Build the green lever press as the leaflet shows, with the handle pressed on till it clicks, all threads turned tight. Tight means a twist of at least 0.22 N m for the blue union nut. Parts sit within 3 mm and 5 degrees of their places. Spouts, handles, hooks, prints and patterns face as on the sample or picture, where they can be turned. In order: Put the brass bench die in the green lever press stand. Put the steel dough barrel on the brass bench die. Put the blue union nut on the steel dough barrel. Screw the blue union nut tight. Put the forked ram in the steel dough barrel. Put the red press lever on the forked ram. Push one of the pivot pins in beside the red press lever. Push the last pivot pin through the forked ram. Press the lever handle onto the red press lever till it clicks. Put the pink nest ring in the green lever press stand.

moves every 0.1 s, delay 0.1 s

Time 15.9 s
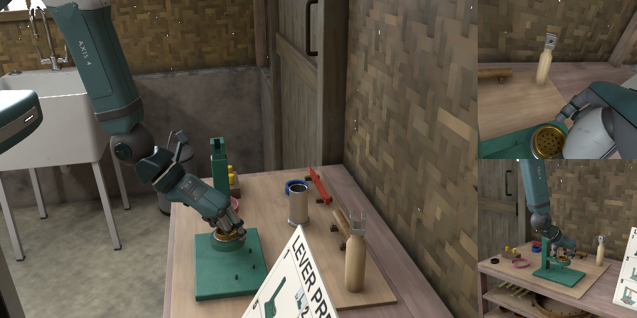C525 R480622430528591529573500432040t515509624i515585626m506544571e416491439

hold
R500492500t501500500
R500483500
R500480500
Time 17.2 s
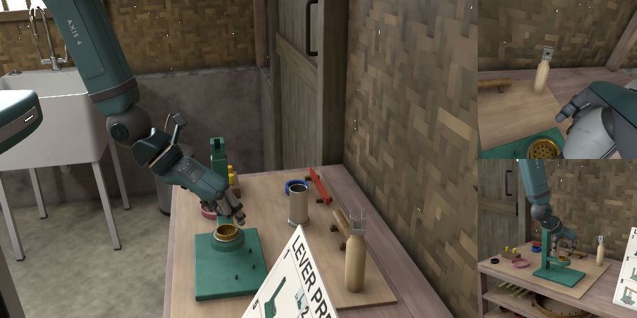C525 R480613430528591529573500432042t515508625i515586626m506543577e411485440

Rt500482498i506514499m500555544
Ri506510498m501553529
Rm501536509
Ri502504499m501518500
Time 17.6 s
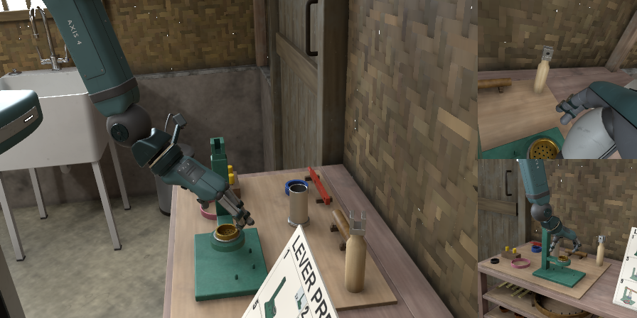C525 R480613430528591529573500432096t515489623i523604625m506597626e411485440

hold
Rt500499500
hold
Rt500510502i500494501m500494500
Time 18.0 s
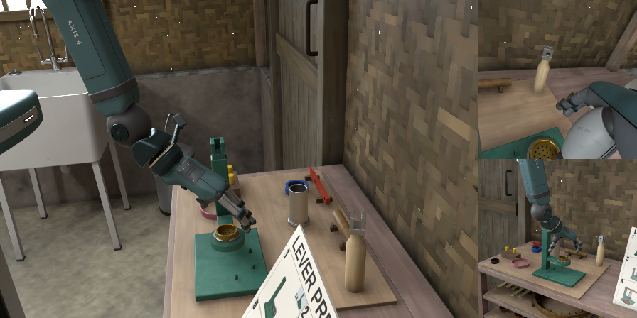C525 R480613430528591529573500432096t515487623i524605625m506606625e411485440

R503498502498498501500t500517502i500487501m500488500
R508497503496495501500t500515501m500488500
R513495505494491502500t500510500m500488500
R518493508492488502500t500508499i500493499m500488500
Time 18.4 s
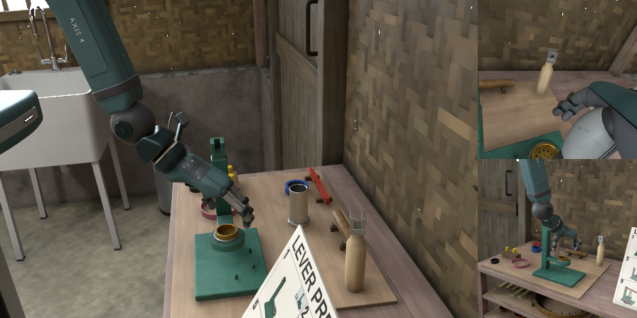C525 R482612431525593527577498436074t515503625i523592626m506594625e411485441

R521491509491486502500t500505500i500492500m500495500
R522491509490486502500t500504500i500497500m500495500
R522491511490485502500i500497500
R521492513490485502500t500503500i500500499
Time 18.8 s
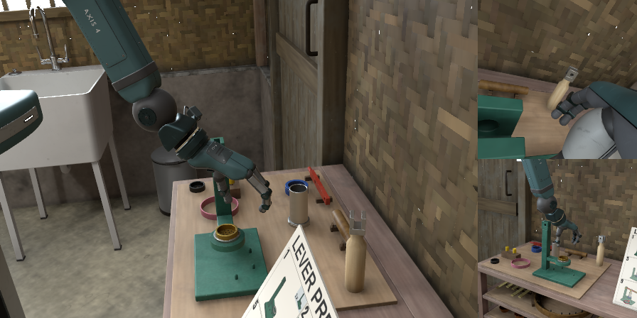C525 R492608435517597516590492456060t515510625i523586626m506585625e412485445

R521493514490485502500t500501500i500498500
R521495516490485502500t500504500m500497500
R520496518490485502500t500499500m500499500
R519497520490485501500
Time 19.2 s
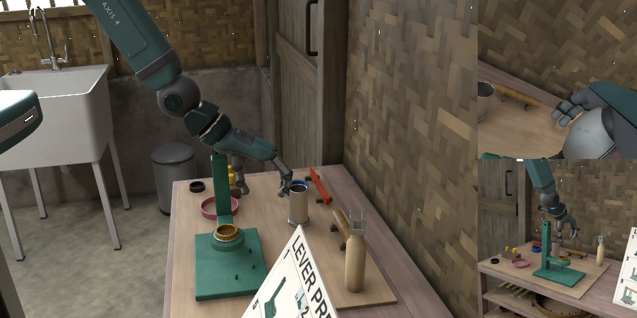C525 R501606442511599504597490479055t515512625i523584626m506582625e414486448

R518499522490484501500m500501500
R517500523490485501500
R516501524491485500500
R515503524490485500500
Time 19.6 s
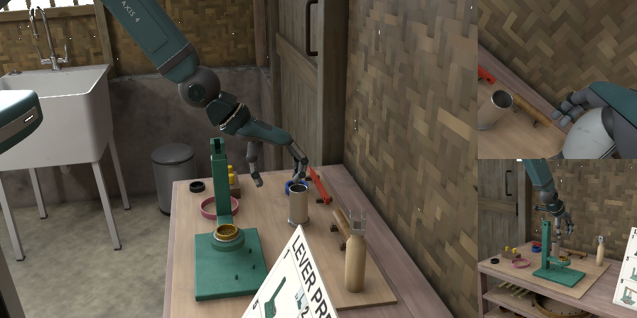C525 R508606451511599492599490504058t515510625i523584626m506583625e417490453

R513504524490485500500
R511506524490485501500
R510507523490485500500
R509508523490485500500
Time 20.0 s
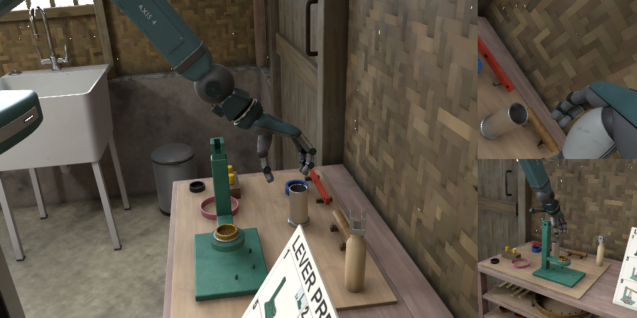C525 R513608460513597480596493529058t515510625i523584626m506583625e420494458

R508508523490485500500
R506509523490485500500
R506509520491487499500
R505510517493489499500
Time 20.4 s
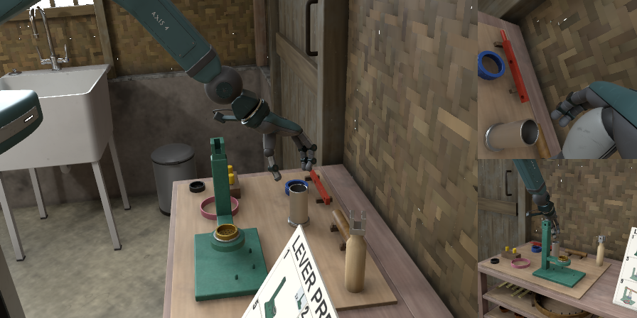C525 R516612469520593469587498550058t515510625i523584626m506583625e422498463

R504511511495493499500
R503511505497496500500
R502507502
hold
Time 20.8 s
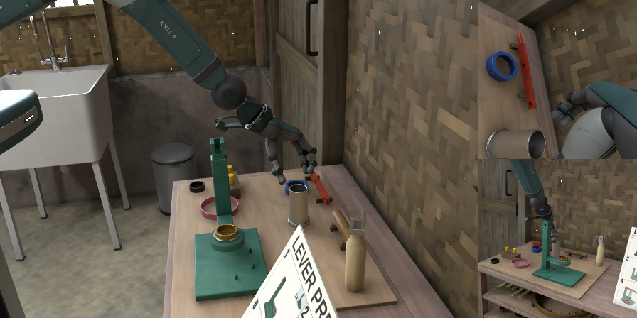C525 R518616472522591466583501556058t515510625i523584626m506583625e424502465

hold
hold
R500506499
R501513497
R502516496
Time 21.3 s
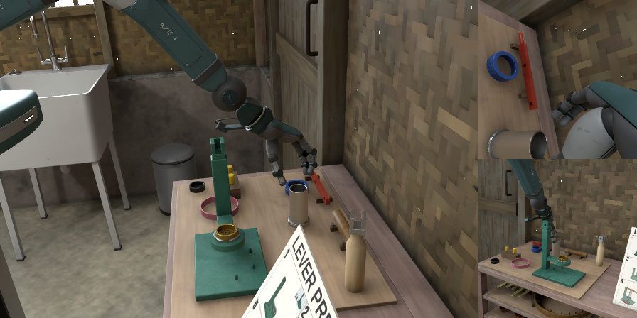C525 R518618472522591466583501556058t515510625i523584626m506583625e425504464

R502517496500501499500
R501516497
R501513497
R501507498
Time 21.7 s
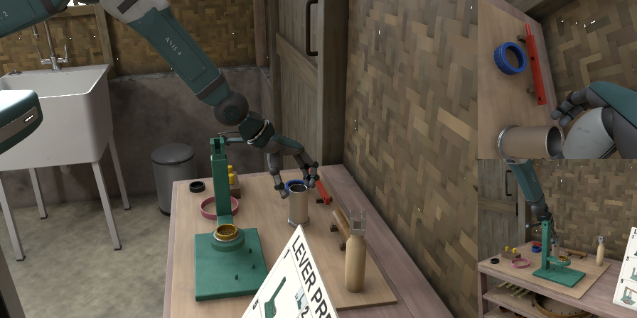C525 R519625470523591466583500555058t515510625i523584626m506583625e427508464

hold
R500500500
hold
Rt500505500i500496500m500495500
hold
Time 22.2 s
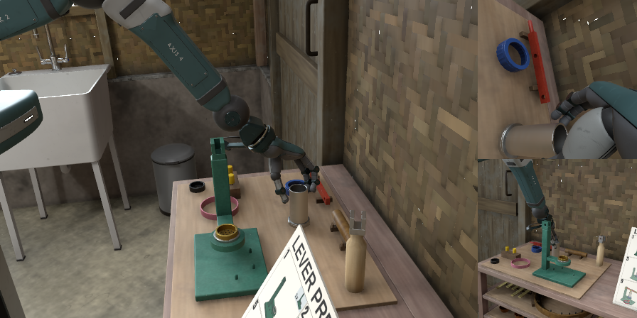C525 R519626470523591466583500555058t515511625i523584626m506583625e428510464

Ri500496500m500495500
Rt500504500i500495500m500495500
Rt500504500i500495500m500495500
Rt500504500i500494500m500495500
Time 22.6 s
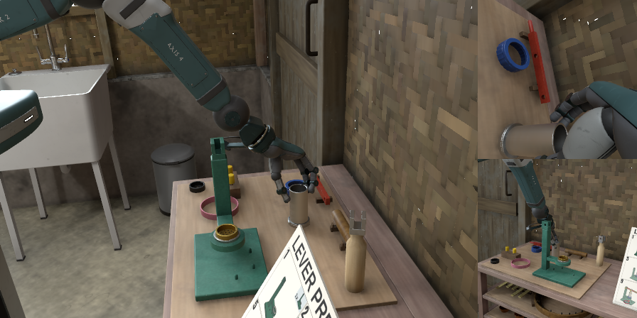C525 R519626470523591466583500555047t515515625i523579626m506577625e428510464

Rt500504500i500494500m500495500
Rt500504500i500494500m500495500
Rt500505500i500494500m500495500
Rt500502499i500498499m500499499
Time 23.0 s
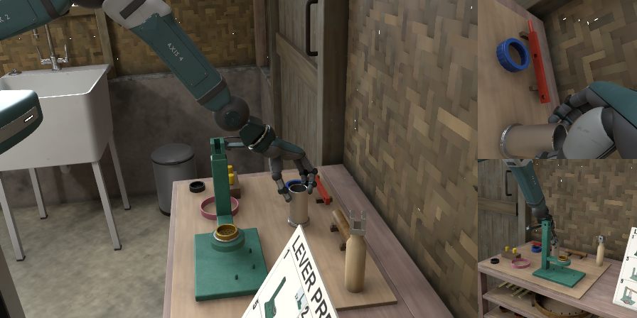C525 R519626470523591466583500555037t516519625i523572626m506572626e428510464

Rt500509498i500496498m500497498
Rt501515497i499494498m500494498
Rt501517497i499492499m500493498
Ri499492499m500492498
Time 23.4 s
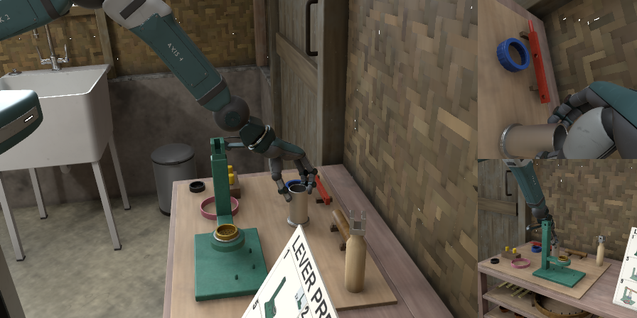C525 R519626470523591466583500555035t515521624i524570625m506571625e428510464

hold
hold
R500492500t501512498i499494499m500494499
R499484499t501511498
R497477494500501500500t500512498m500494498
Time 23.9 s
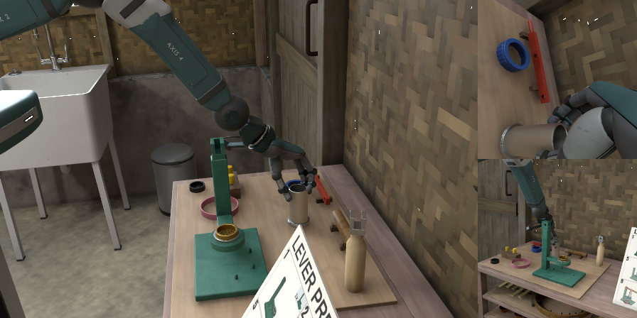C525 R519624470523591466583500555034t516521624i524570626m507571626e427507464

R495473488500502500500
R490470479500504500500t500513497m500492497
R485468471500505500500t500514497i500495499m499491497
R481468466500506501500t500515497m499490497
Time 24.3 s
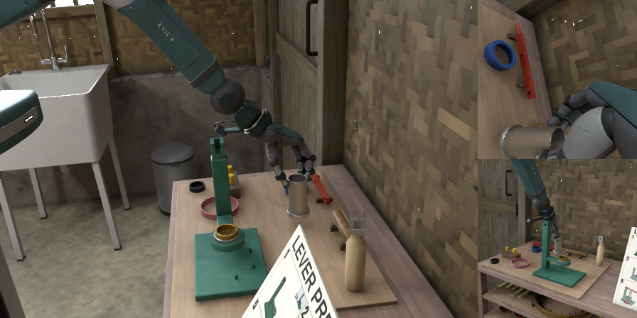C525 R516613463522591465586499552032t516522624i523567625m507571626e421496460

R478471463500506501500t500516496i500494498m499488496
R475475462500507500500
R471479462500507500500
R466483464500507500500
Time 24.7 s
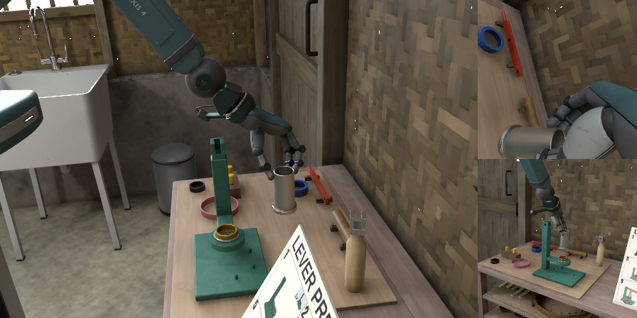C525 R506601448518591464590499543030t517523624i524565624m506571626e412484453

R462486467500506500500
R459490473500506501500
R460494480500505501500
R467501486
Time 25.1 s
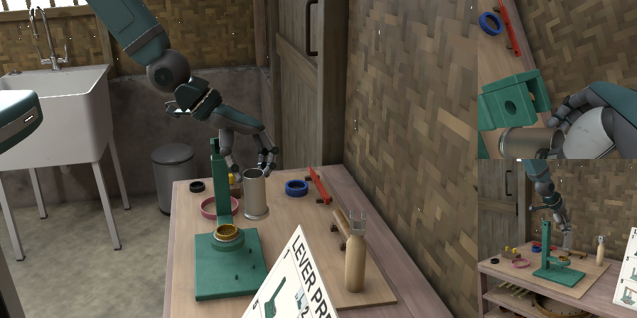C525 R489596435514591462594499534030t517523624i524565624m506571626e403475449

R477506491499502500500
R487511494t499515497i499497500
R495512497500501501500
R498508498
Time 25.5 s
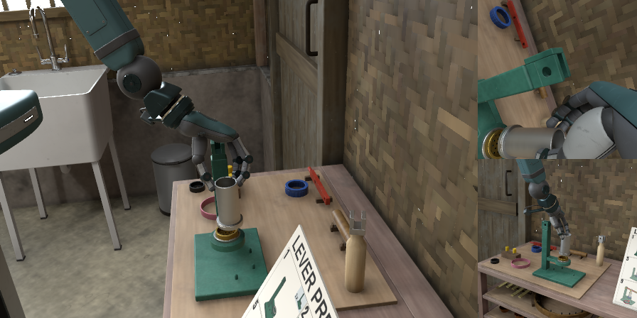C525 R481599432514591461595500532030t517523624i524566625m506571626e402475448

hold
hold
hold
R494499500501502496500
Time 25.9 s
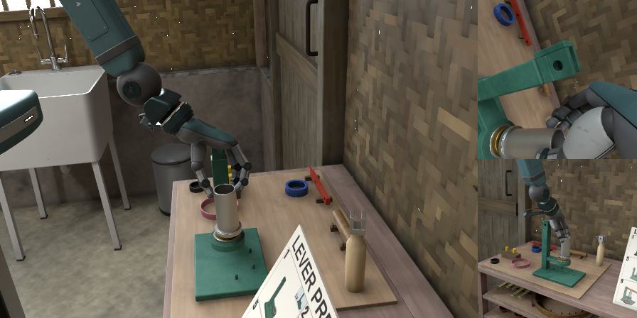C525 R480601432513591461595500532030t517523624i524566625m506571626e403475447

R488499500502505491500
R486499500503505490500t498515496i499496499
R487499500503505491500
R493501500502503494500
